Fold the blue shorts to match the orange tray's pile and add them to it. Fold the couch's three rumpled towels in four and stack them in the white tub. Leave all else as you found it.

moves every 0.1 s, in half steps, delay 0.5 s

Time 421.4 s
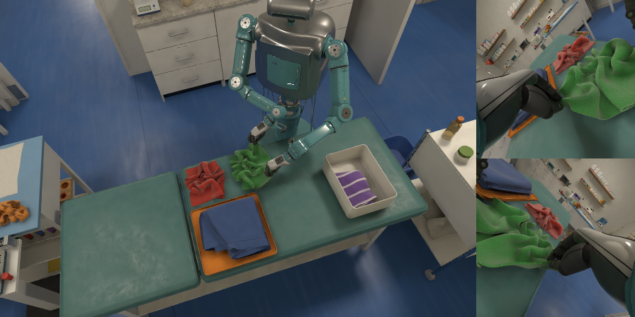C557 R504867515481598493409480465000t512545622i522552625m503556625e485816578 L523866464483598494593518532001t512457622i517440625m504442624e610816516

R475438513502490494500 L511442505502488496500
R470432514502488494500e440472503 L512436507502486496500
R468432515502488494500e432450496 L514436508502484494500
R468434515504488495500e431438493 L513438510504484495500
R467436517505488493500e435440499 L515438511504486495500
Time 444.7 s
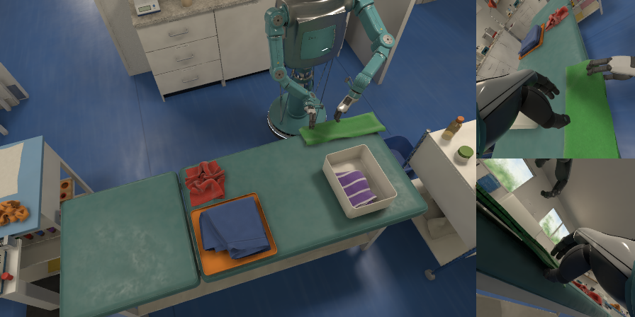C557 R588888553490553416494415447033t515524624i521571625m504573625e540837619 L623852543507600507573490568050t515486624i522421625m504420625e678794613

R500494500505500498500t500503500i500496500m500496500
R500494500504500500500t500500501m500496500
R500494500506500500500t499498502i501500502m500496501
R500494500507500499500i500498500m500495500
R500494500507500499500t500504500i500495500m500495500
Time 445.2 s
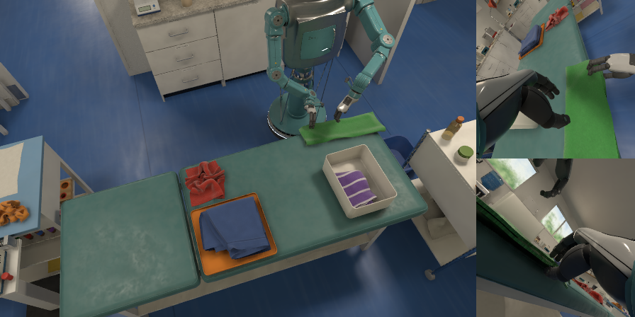C557 R588887553490558419493418443017t516532623i521562624m504567625e536837618 L623852543507600507573490568050t515486624i522421625m504420625e678794613

R500494500509500499500t500502499i500498499m500499499e485496489
R501494498512500498500t501513496i499491497m500496498
R500496500510500498500t502524490i499484493m500492496
R499496502509500499500t504530486i499480491m500490496
R499498502509500499500
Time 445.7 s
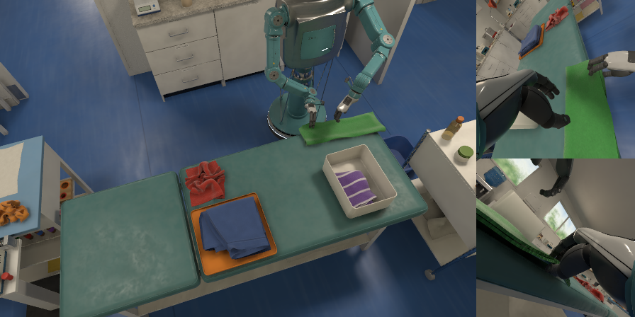C557 R588885553491562422493422438010t515534624i521559625m504560625e533837618 L623852543507600507573490568050t515486624i522421625m504420625e678794613

R501498503507500499500
R501498503504500500500t505528487
hold
R498500499m501492496
Rt505528486m501491496
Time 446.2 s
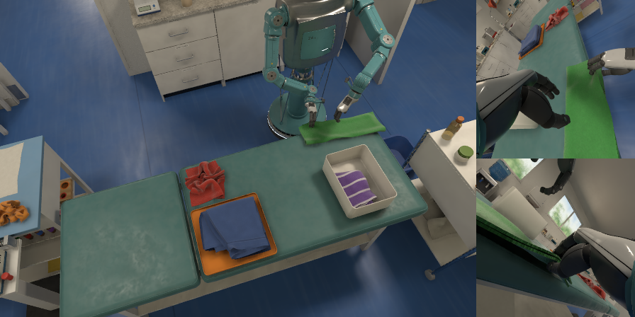C557 R588884553492569428492428431002t513539623i516556624m504557624e530836616 L623852543507600507573490568050t515486624i522421625m504420625e678794613

hold
R500500500
hold
R500496500
R501486498
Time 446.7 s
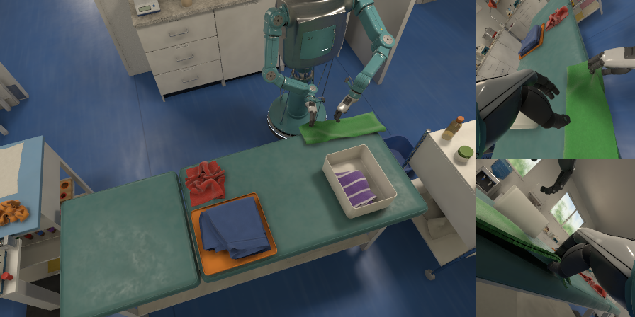C557 R588884554492571430492429430002t514539623i516556624m504557624e529836616 L623852543507600507573490568050t515486624i522421625m504420625e678794613

R502474496497500501500
R504464495496500500500
R504458495496500500500
R505454493496500500500
R505456493496500500500
R504462495496500500500
R503470497496500500500i503480491e498494488
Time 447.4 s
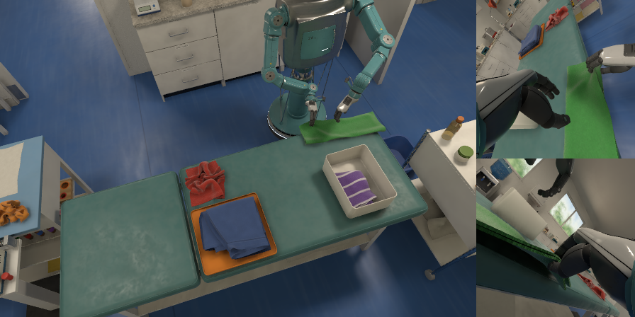C557 R588880553491570429492428431002t514539623i516556624m504557624e528836615 L623852543507600507573490568050t515486624i522421625m504420625e678794613

R501478498
R501486498497500501500
Rt502529486i496480491
hold
hold
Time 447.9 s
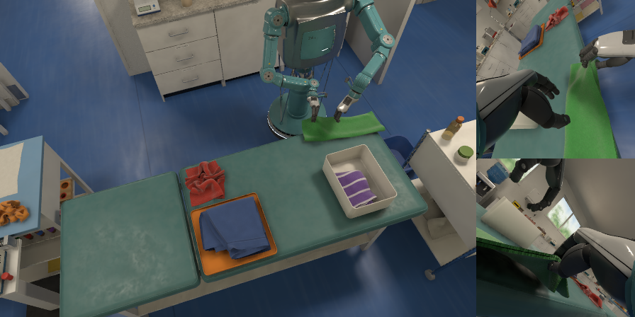C557 R590869552491567426492426434002t515539623i518557625m504557624e526834613 L623852543507600507573490568050t515486624i522421625m504420625e678794613

hold
R502500501m500491496 L502498501
R504500502 L503498503 B501500499
R505500504 L507500505500498500500 B502500497
R507500505500498500500 L508502508 B503500495
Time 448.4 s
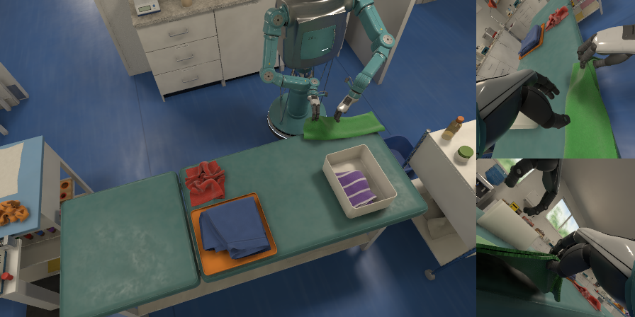C557 R590867551491566425492425434002t518539624i525555625m504557624e526834612 L623852543507600507573490568050t515486624i522421625m504420625e678794613

R510500508500496500500 L511500511500498500500 B504499493
R513500510500496500500 L516500513500496500500 B504499492
R517502511500496500500 L517500516500496500500 B505499490
R518500514500494500500 L520500519500494500500 B506500488
R520500515500494500500 L522500520500494500500 B507500487
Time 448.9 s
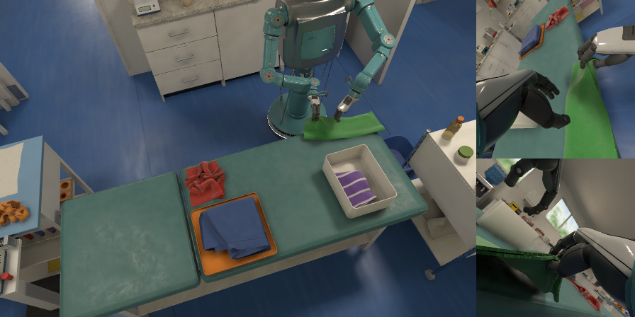C557 R590867551491566425492425435002t518539624i525555625m504556624e526834612 L623852543507600507573490568050t515486624i522421625m504420625e680794612

R524500516500494500500 L525502523503494499500 B508499486
R525500519500494500500 L528502527503494499500 B509499484
R526500520500492500500 L530500528500494500500 B509499483
R528500521500492500500 L533500529500492500500e542496524 B510499482
R531500524500492500500 L534500532500492500500e542494524 B510499481
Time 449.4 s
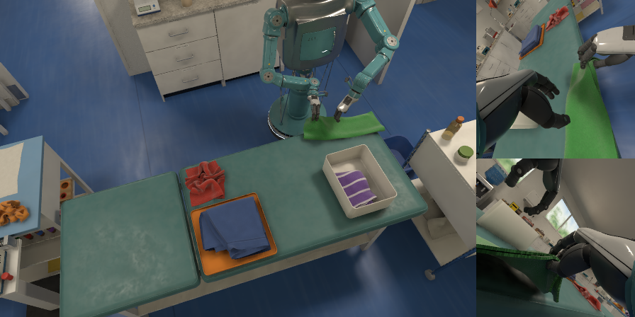C557 R590867551491566425492425435002t518539624i525555625m504556624e526835613 L623852543507600506573490568050t515486624i522421625m504420625e684795609

R531500524500492500500 L534500534500492500500 B511499479
R533500525500490500500e513502499 L535500534500490500500 B512498479
R535500525500490500500 L537500535502490501500 B512498478
R536500524501490498500 L538500538502490501500 B512499477
R536500528500490500500 L540500539500490500500 B512499477
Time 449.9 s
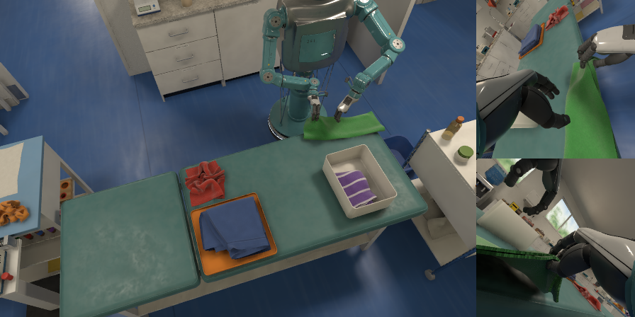C557 R590867551491566425492425434002t518539624i525555625m504556624e526836613 L623852543507599507573490568050t515486624i522421625m504420625e691795603

R538500529500490500500 L542500539500490500500 B513498477
R536500528500490500500 L540500539502492501500 B513498476
R536500528500490500500 L540500539501490498500 B513499476
R538500529500490500500 L542500539501490498500 B513499476
R539500527500490500500 L542500539500490500500 B513498476
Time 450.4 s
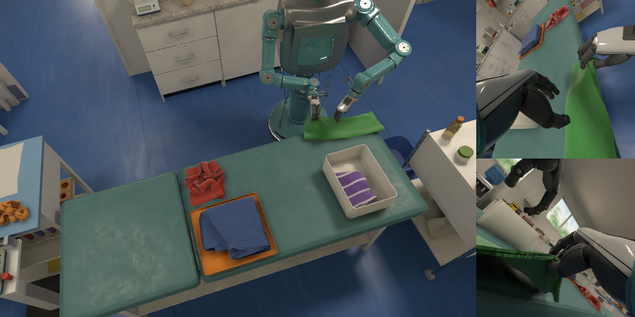C557 R590867551491566425492425434002t518539624i526555625m504556624e525837613 L623852543507600507572490568050t515486624i522421625m504420625e697795596

R537500526500490500500e515500500 L540500539502490501500 B513498476
R537500526500490500500 L538502540502490501500 B512499477
R537500526500490500500 L541500537500492500500 B512499478
R534500527500490500500 L539500536500492500500 B512499478
R533500525500490500500 L535500534500490500500 B512499478
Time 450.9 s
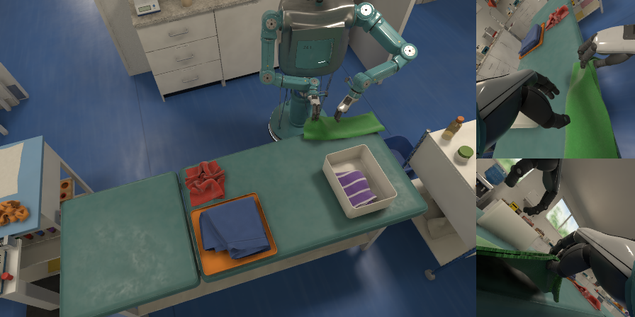C557 R590867551491566426492425434002t518539624i526555625m504556624e525838615 L623852543507600507572490568050t515486624i522421625m504420625e701794589

R531500524500490500500 L534502534501492498500 B511498479
R529500523500492500500 L534500532501492498500 B510498481
R527500522500492500500 L531500530500492500500 B510499482
R526500520500492500500 L530500528502492501500 B509499483
R525500517500494500500 L529500525502494501500 B509499484
